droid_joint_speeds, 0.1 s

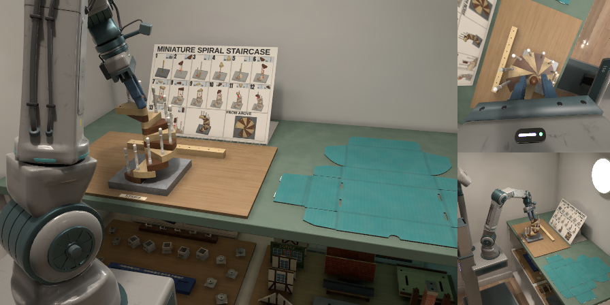R joints 29 14 54 106 -33 70 -75, 500 60 218, 13 -31 -94, -92 -38 0, 32. Torso joints 471. Camera -319 -362 511, 87 22 -44, 23 -97 -3

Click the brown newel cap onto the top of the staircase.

[0.02, -0.02, 0.00, 0.00, 0.02, 0.01, -0.03, 0.71, -0.001]
